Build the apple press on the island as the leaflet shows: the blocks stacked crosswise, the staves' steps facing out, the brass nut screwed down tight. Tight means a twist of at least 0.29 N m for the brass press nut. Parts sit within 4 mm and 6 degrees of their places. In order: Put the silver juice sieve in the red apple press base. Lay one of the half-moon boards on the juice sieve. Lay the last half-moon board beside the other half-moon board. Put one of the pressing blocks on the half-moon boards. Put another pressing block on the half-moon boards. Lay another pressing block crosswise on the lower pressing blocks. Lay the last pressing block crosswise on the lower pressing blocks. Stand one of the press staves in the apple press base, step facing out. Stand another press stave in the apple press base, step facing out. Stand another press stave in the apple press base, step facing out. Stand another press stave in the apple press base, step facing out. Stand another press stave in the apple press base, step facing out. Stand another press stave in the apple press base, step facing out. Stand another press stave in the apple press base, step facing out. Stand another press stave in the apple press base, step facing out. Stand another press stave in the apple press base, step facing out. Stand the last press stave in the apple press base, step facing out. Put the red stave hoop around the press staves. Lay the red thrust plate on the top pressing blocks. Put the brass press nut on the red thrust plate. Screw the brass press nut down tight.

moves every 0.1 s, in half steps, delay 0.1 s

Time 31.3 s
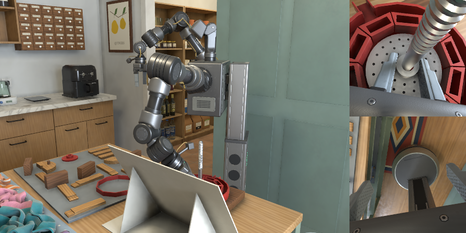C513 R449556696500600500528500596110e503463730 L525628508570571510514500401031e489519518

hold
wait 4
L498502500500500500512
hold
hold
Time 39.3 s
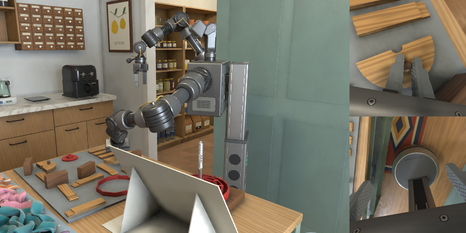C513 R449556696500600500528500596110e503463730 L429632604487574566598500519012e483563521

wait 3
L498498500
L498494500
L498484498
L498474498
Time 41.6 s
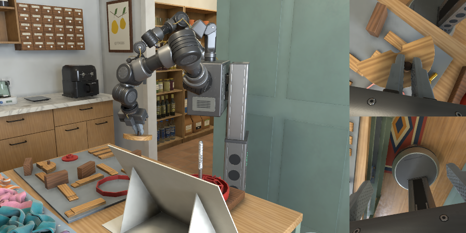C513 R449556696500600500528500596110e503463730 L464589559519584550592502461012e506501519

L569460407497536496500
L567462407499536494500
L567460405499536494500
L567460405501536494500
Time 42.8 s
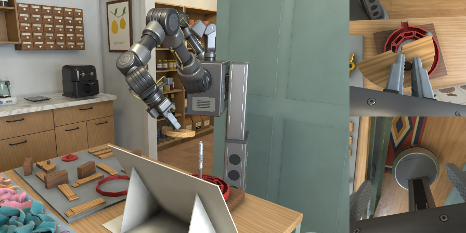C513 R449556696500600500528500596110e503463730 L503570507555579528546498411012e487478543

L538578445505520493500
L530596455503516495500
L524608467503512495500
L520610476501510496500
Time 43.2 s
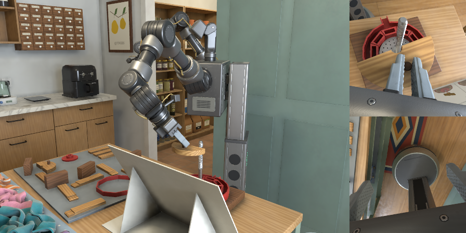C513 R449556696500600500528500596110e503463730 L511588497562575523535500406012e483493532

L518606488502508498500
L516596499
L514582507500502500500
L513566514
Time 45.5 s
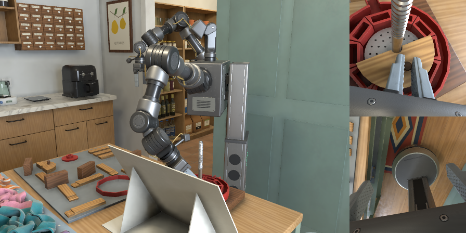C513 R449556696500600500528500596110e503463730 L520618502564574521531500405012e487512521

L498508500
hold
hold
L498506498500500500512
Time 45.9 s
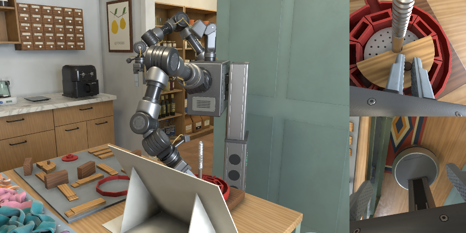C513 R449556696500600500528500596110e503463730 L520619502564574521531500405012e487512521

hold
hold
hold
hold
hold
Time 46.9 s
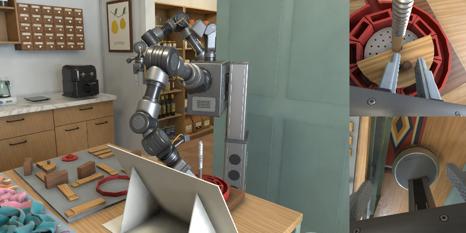C513 R449556696500600500528500596110e503463730 L520618502564574521531500405024e487512521

L485468495
L480456490
L473446487
L466436482498498500500
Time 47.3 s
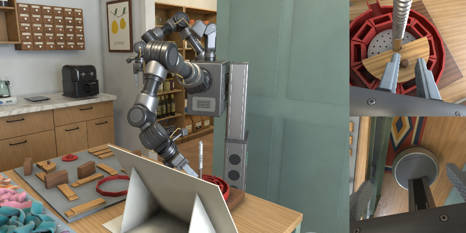C513 R449556696500600500528500596110e503463730 L517610500564574520531500405024e485505525

L462432481498496500508
L458436484496490503500
L455444489493486504500
L454458497489480506500
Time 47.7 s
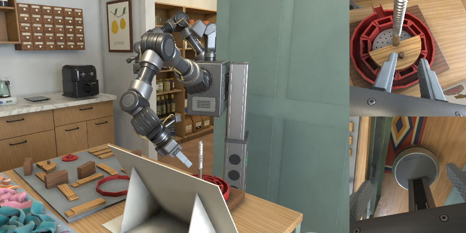C513 R449556696500600500528500596110e503463730 L511598497563575521533499406032e482500529

L454472505487476507500
L452490516485470507500
L452504524483466507500
L449514531482464510500
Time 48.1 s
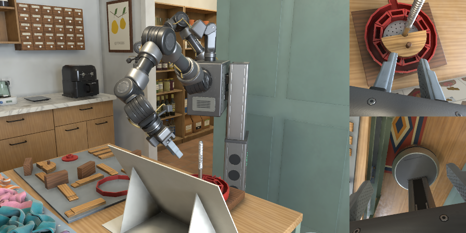C513 R449556696500600500528500596110e503463730 L502592498556580524548493413032e484495531

L446518533484462509500
L442520536485462509500
L436520537485460509500
L433522540487460507500
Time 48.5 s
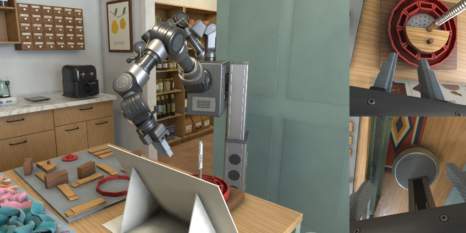C513 R449556696500600500528500596110e503463730 L490595505542586527571487431032e494494527

L427524541487460507500
L423528544489460508500
L418534547491460508500
L414538550491460508500
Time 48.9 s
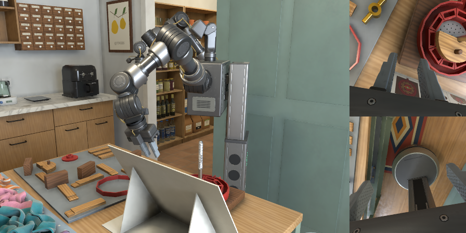C513 R449556696500600500528500596110e503463730 L478598512532590529586485452032e497497524

L410544551491460508500
L404546552493458507500
L401548555496458509500
L399546555498458509500
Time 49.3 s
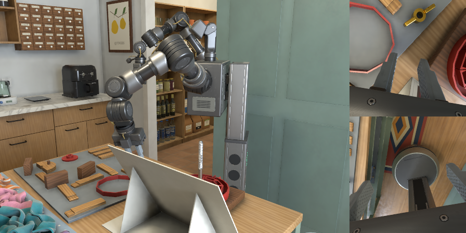C513 R449556696500600500528500596110e503463730 L459607524517593532598488482032e497511518

L395542558498460509500
L389536559498460509500
L386532560500460508500
L384526560500460510500e474602495
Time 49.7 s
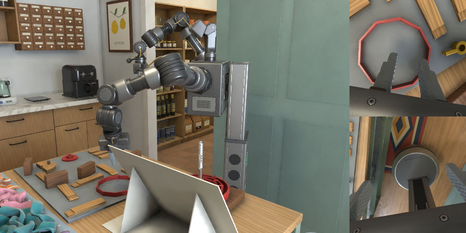C513 R449556696500600500528500596110e503463730 L442614534504594533600493506032e494523516

L381522559502458510500e470624504
L380516561504460511500e458618517
L378512561504460511500e448582527
L379508559504460511500e449544529
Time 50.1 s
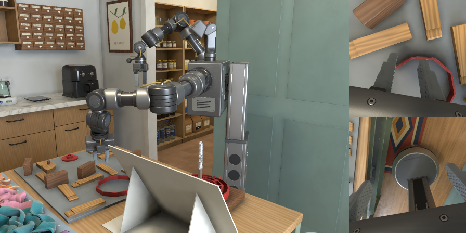C513 R449556696500600500528500596110e503463730 L420618545489594534594499533032e486549517

L379504559506460511500e453526530
L383506558509462513500e455512528
L385508556511462512500e459512529
L385510556511462514500e463518530
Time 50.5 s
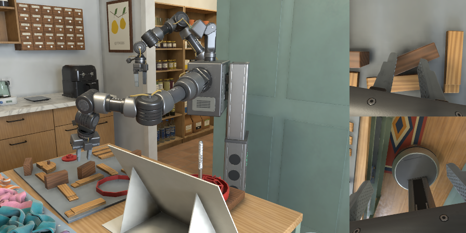C513 R449556696500600500528500596110e503463730 L395619559472590533581504559032e470558527

L387510555513462516500e464530534
L390510553513462516500e469538537
L394508550515464515500e471540538
L405506546515466515500
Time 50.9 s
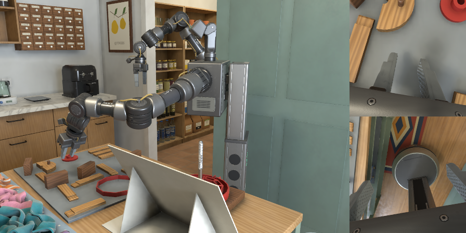C513 R449556696500600500528500596110e503463730 L376619569458585531565504576032e462564535

L416502539515470515500
L431500530513476514500
L445500521510482510500
L464502511505488507500
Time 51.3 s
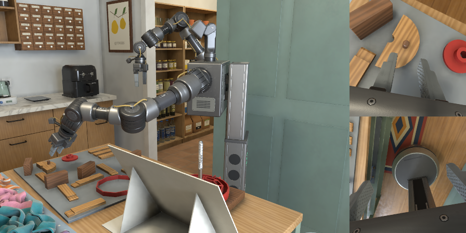C513 R449556697500600500528500596110e503464730 L360619578444577530548501588032e456570543

L476502505505492505500
L489504496503496504500
L495506493
hold
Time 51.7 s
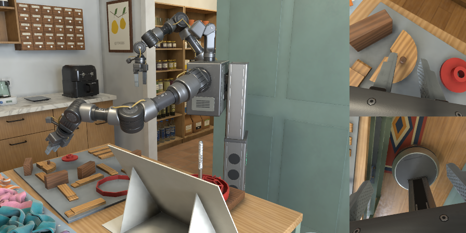C513 R448556697500600499528501596110e503463729 L354618581440575528542500591032e455572545

hold
hold
hold
hold
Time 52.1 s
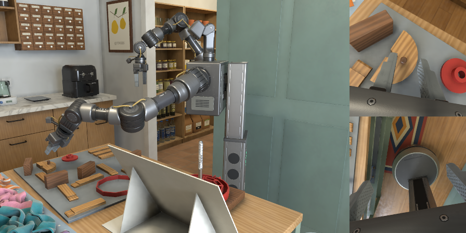C513 R449556696500600500528500596110e504463727 L354619580439574528542500591032e456572544

L497506496
L497506496
hold
hold
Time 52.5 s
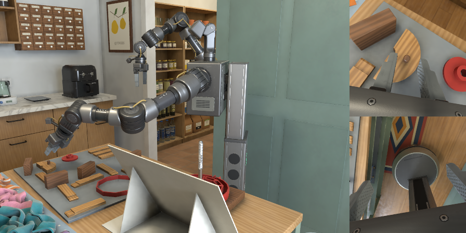C513 R449555696500600500528500596110e503463728 L355619579439574529542500591032e456572544

hold
L495506503
L493508504
L491514504
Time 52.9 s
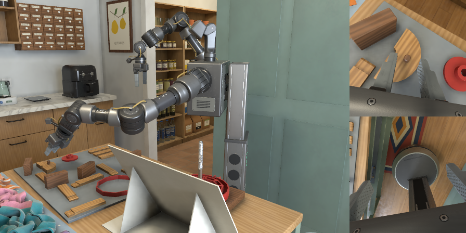C513 R449556696500600500528500596110e503463729 L355619579439574529542500591032e455572545

L489518504
L487522505
L486522503
L486522503
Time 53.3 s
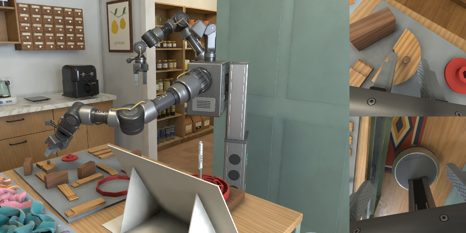C513 R449556696500600500528500596110e503464730 L354621580439574528543500590032e454573547

L488520502
L490516500
L493512497
hold
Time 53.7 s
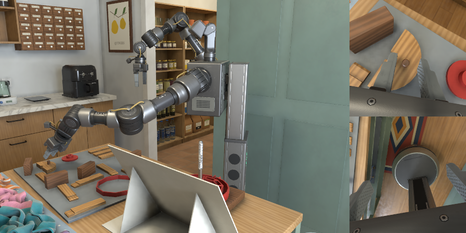C513 R448556697500600499528501596110e503463729 L352624581439574528543500591032e453574549

hold
hold
hold
hold
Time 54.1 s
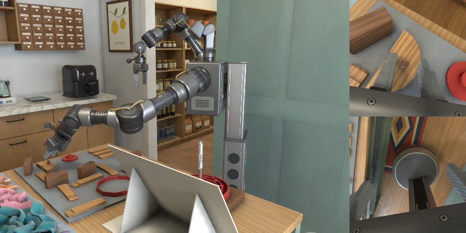C513 R448556698500600499528501596110e503463728 L351624582439574528542500591032e453574548

hold
hold
L495504505
hold
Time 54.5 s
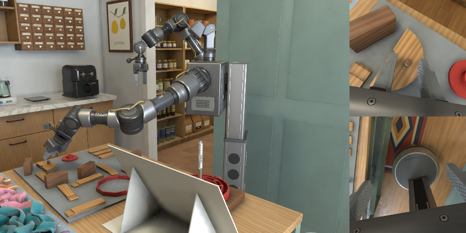C513 R449555696500600500528500596110e503463728 L352625580439574529542500591032e453574548

hold
hold
hold
hold
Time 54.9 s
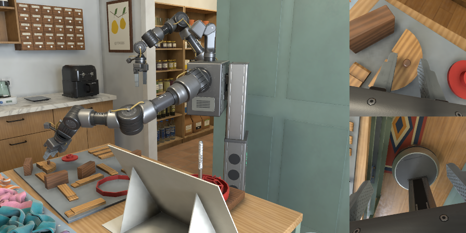C513 R449556696500600500528500596110e503463729 L352625581439574528542500591032e453574549

L494508501
L494512501
L494518501
L492522500
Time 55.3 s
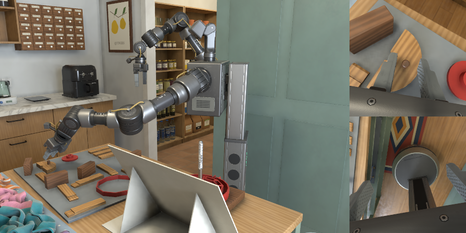C513 R449556697500600499528501596110e503463729 L351625581439574528542500591032e453574549

L492526500
L489528498
L491526498
L491522496
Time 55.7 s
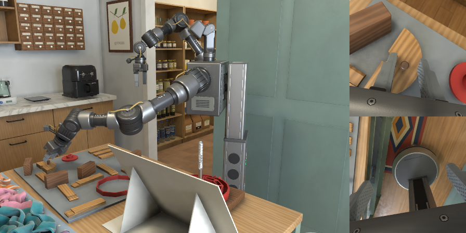C513 R448556697500600499528501596110e503463728 L350629582439574528542500591032e452576550

L493518495
L495514497
L496508499
hold
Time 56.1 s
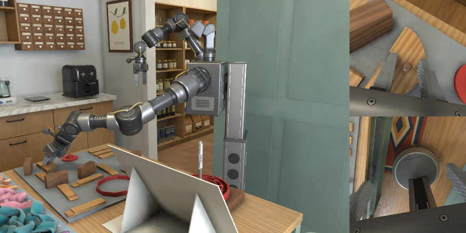C513 R449556696500600500528500596110e503463727 L349632582439574528542500591032e452577552

L496504501500500500468
hold
hold
hold
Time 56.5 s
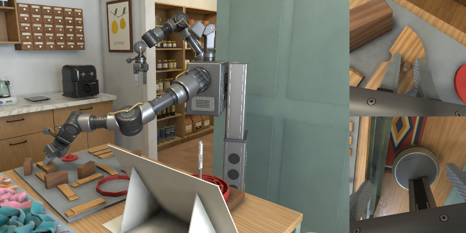C513 R449556696500600500528500596110e503463728 L350632582439574528542500591014e452577552

hold
hold
hold
hold
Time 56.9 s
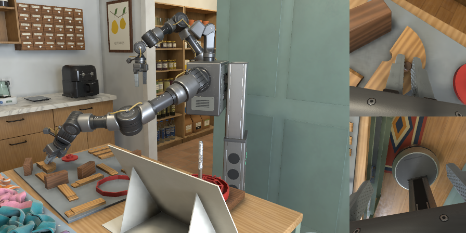C513 R449556697500600499528501596110e503463728 L349632583439574528542500591012e452577552

hold
hold
L495502497
L496498499
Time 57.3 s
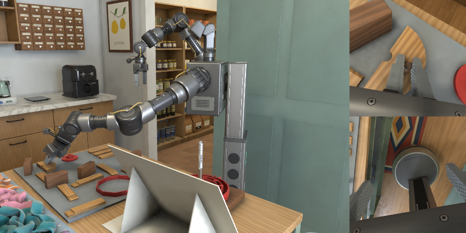C513 R449556696500600500528500596110e503463727 L349632582439574528542500591012e452577552

L496488499
L498476498
L497460496
L497446496
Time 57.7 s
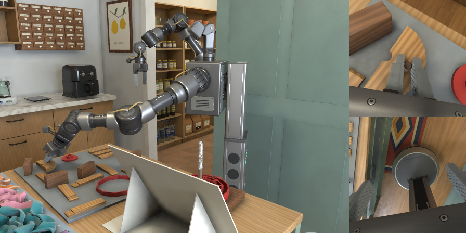C513 R448556697500600500528500596110e503463727 L349628582439574528542500591012e452575551

L498430498
L498420498
L496408499
L497402496
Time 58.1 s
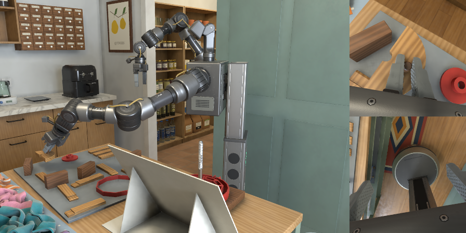C513 R448556696500600500528500596110e503463727 L349616582439574528542500591012e451570549

L498396498
L498394498
L498394498
L498396498
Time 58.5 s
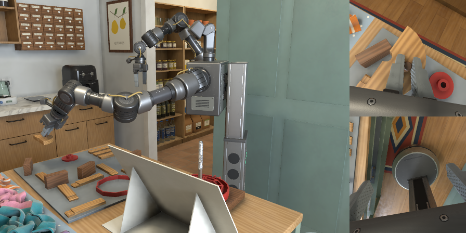C513 R449556696500600500528500596110e503463727 L349595582439574528542500591012e448561548

L496404499e480424510
L496416499e485422507
L497430496e489432506
L500446498e491450508
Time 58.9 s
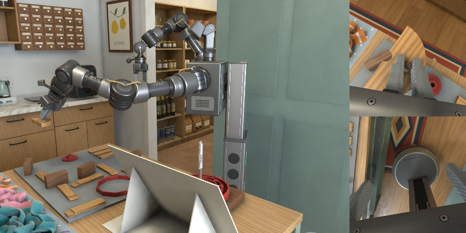C513 R448556697500600500528500596110e503463727 L349576582439574528542500591012e445547549

L497464496e492462510
L495480497e495472507
L496492499
hold
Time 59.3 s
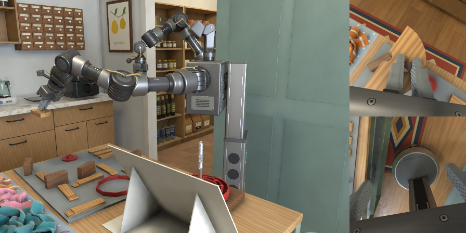C513 R449556697500600500528500596110e503463727 L349567582439574528542500591012e445540550

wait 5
L497502496
hold
hold
L498502498
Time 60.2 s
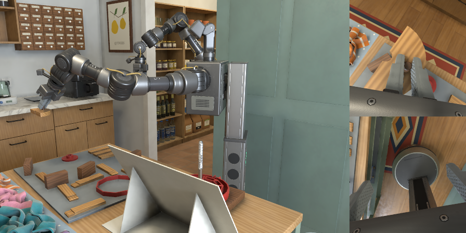C513 R448556697500600500528500596110e503463727 L349566582439574528542500591012e445539550

hold
B500500501
B497500508
B490500522
L500502492 B484499538
R506498489 B478499552
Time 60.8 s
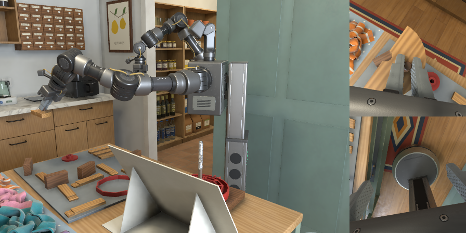C513 R449556692500600499524501597110e503463725 L354567575438575526539500592012e449539546

L505500485 B473499562
L503502493 B470498570
R498502502 L500500500 B469498576
B469498574
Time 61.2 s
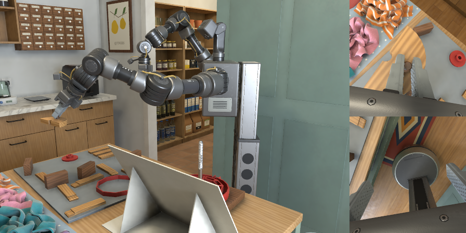C513 R461555662499600501502499600110e503463710 L394566526434574513518499598012e492539523

L486500521498500498500 B471498567
B474498559
B478499548
R496502499 L494502499 B483499535
